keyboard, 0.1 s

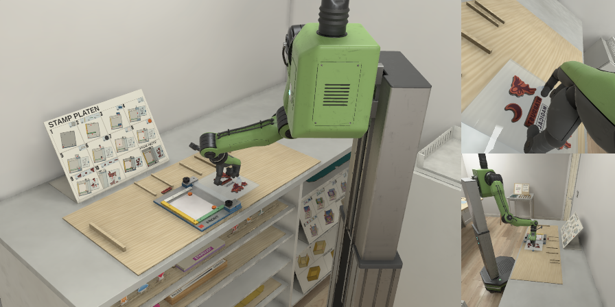R 3 1032 1640, -1 100 1, 68 0 73, 35, tips 15 13 110, 15 82 113, 7 45 63, -10 43 56. Base. Camera 1067, 1 49 87, 100 -2 0

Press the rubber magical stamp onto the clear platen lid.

> r5 z2 middle 0 -1 1
